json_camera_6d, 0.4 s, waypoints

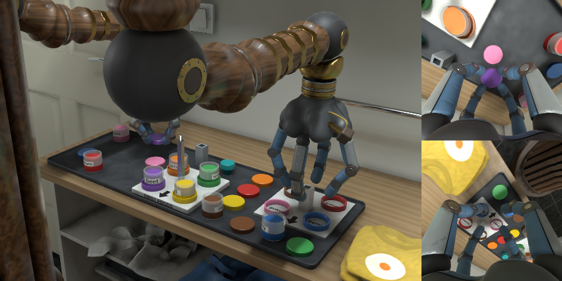R 189 83 950, -1 92 39, -86 -21 46, 62, tips 0 -41 179, 41 0 179, 0 41 179, -41 0 179. L -139 -16 1305, 0 92 39, -73 27 -63, 45, tips 0 31 178, 32 0 179, 0 -34 178, -32 1 178. Base. Camera 571, 1 -92 -39
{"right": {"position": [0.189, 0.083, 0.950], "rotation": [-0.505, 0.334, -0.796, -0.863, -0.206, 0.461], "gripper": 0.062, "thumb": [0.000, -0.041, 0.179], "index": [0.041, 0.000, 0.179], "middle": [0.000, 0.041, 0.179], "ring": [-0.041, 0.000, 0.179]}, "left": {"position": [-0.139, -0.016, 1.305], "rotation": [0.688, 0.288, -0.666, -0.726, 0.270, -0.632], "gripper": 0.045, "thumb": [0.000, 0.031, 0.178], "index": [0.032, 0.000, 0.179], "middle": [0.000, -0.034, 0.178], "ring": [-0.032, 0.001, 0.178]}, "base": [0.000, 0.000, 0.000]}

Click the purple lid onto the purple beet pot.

{"right": {"position": [0.189, 0.083, 0.950], "rotation": [-0.505, 0.334, -0.796, -0.863, -0.206, 0.461], "gripper": 0.062, "thumb": [0.000, -0.041, 0.179], "index": [0.041, 0.000, 0.179], "middle": [0.000, 0.041, 0.179], "ring": [-0.041, 0.000, 0.179]}, "left": {"position": [-0.154, -0.022, 1.168], "rotation": [0.772, 0.258, -0.581, -0.636, 0.301, -0.710], "gripper": 0.030, "thumb": [0.000, 0.025, 0.176], "index": [0.019, 0.000, 0.173], "middle": [0.000, -0.022, 0.174], "ring": [-0.020, 0.001, 0.173]}, "base": [0.000, 0.000, 0.000]}
